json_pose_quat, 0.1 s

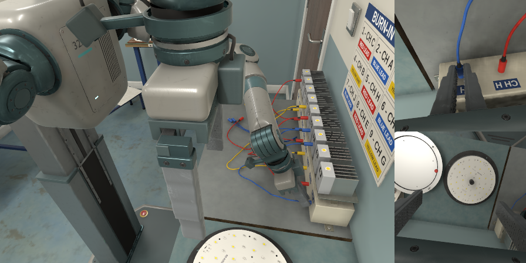R 463 -332 473, 0 0 -100, 0 100 0, 128. L 679 -21 50, 50 1 -87, 0 100 1, 12. Base. Camera 521 -537 720, -22 75 -62, 97 21 -9
{"right": {"position": [0.463, -0.332, 0.473], "rotation": [0.001, 0.000, -1.000, -0.001], "gripper": 0.128}, "left": {"position": [0.679, -0.021, 0.050], "rotation": [0.258, 0.000, 0.966, 0.003], "gripper": 0.012}, "base": [0.000, 0.000, 0.000]}

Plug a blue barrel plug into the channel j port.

{"right": {"rotation": [0.001, 0.000, -1.000, 0.000]}, "left": {"position": [0.677, -0.021, 0.050], "rotation": [0.256, 0.000, 0.967, 0.004], "gripper": 0.026}}
